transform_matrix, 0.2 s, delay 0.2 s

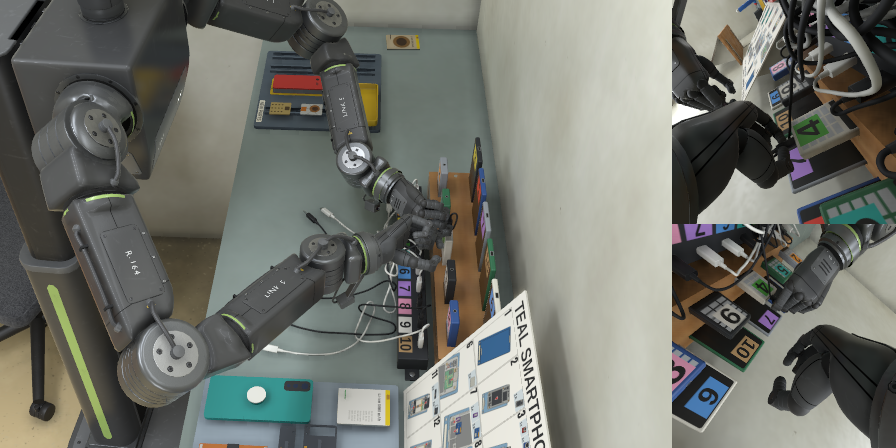R 573 -128 192, 98 -12 -14, 12 99 0, 9, tips 14 25 90, 14 55 92, 6 37 62, -8 33 55, -18 33 50. L 594 0 131, 98 3 -20, -6 99 -11, 0, tips 12 -34 89, 15 -49 92, 6 -38 53, -9 -36 47, -18 -35 43. Base. Camera 492 -991 1109, -7 70 -71, 99 11 0
right matrix: -0.134 0.118 0.984 0.573 0.020 0.993 -0.116 -0.128 -0.991 0.004 -0.135 0.192; gripper: 0.009; thumb: 0.014 0.025 0.090; index: 0.014 0.055 0.092; middle: 0.006 0.037 0.062; ring: -0.008 0.033 0.055; little: -0.018 0.033 0.050
left matrix: -0.199 -0.057 0.978 0.594 -0.119 0.992 0.033 0.000 -0.973 -0.110 -0.205 0.131; gripper: 0.000; thumb: 0.012 -0.034 0.089; index: 0.015 -0.049 0.092; middle: 0.006 -0.038 0.053; ring: -0.009 -0.036 0.047; little: -0.018 -0.035 0.043
base: 0.000 0.000 0.000

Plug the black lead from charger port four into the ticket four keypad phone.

right matrix: -0.133 0.118 0.984 0.573 0.020 0.993 -0.116 -0.127 -0.991 0.004 -0.135 0.192; index: 0.014 0.056 0.092; middle: 0.006 0.036 0.061; ring: -0.009 0.033 0.054; little: -0.017 0.033 0.049
left matrix: -0.198 -0.056 0.979 0.595 -0.117 0.993 0.033 0.000 -0.973 -0.108 -0.203 0.132; thumb: 0.019 -0.057 0.069; index: 0.022 -0.023 0.069
